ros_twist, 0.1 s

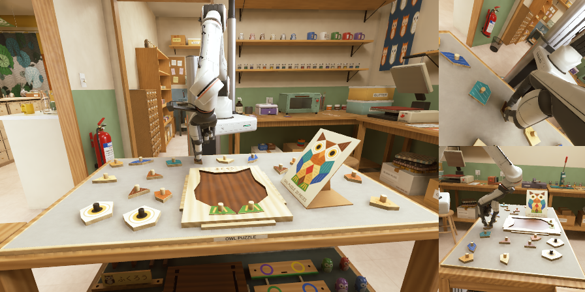R 390 -277 866, -1 1 -100, -97 26 1, 0, tips 21 49 177, 23 79 179, 9 62 101, -14 57 90, -30 57 80. Base. Camera 1107 -564 1119, -85 45 -27, 48 88 -1

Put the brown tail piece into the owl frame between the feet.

twist: {linear: {x: 0.000, y: 0.000, z: 0.000}, angular: {x: 0.00, y: 0.00, z: 0.00}}
gripper: {position: 0.000}
thumb: {thumb_x: 0.000, thumb_y: 0.000, thumb_z: 0.000}
index: {index_x: 0.000, index_y: 0.000, index_z: 0.000}
middle: {middle_x: 0.000, middle_y: 0.000, middle_z: 0.000}
ring: {ring_x: 0.000, ring_y: 0.000, ring_z: -0.009}
little: {little_x: -0.009, little_y: 0.005, little_z: -0.009}
cmd_vel: {linear: {x: 0.000, y: 0.000}, angular: {z: 0.00}}
